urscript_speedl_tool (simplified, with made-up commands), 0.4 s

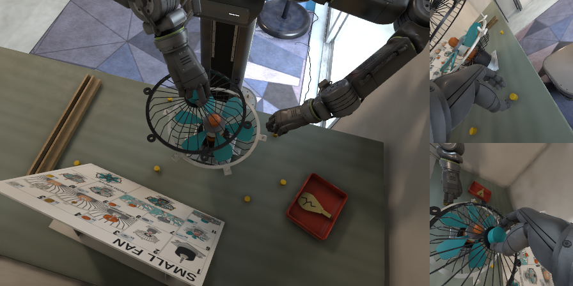R -25 478 345, 0 100 1, 58 1 -81, 28, tips 14 18 104, 20 59 105, 6 59 105, -9 35 47, -18 35 43. L 220 681 373, 0 100 0, 100 0 -2, 28, tips 12 -19 104, 20 -60 105, 5 -60 105, -8 -34 55, -18 -33 50. Base. Camera 732, 3 90 42, 100 -4 0

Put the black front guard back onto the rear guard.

right: speedl(in_tool([0.050, 0.055, 0.055, 0.00, 0.00, -0.08]), a=5)
right: rq_move(212)
right: set_thumb([-0.003, 0.000, 0.000])
right: set_index([0.000, 0.000, 0.000])
right: set_middle([0.000, 0.000, 0.000])
right: set_ring([-0.001, 0.003, 0.000])
right: set_little([0.000, 0.000, 0.000])
left: speedl(in_tool([0.000, 0.000, 0.000, 0.00, 0.00, 0.00]), a=5)
left: rq_move(166)
left: set_thumb([0.000, 0.000, 0.000])
left: set_index([0.000, 0.000, 0.000])
left: set_middle([0.000, 0.000, 0.000])
left: set_ring([0.000, 0.000, 0.000])
left: set_little([0.000, 0.000, 0.000])
set_base([0.000, 0.000, 0.000])
